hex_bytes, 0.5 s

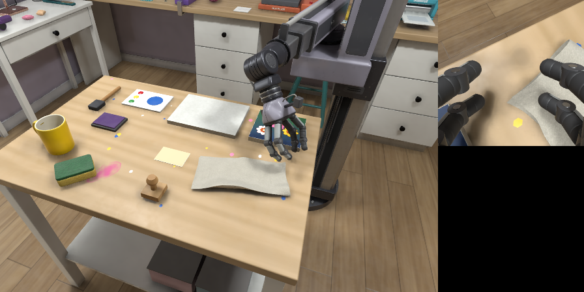R 206 528 586, 36 75 -55, -75 -11 -65, 53, tips 18 -34 147, 18 35 147, -18 35 147, -18 -35 147. Camera 1340, 1 66 75, 100 -1 0

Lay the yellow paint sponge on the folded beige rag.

9A784C6157F48417FE944800800800800800800800800800800800800
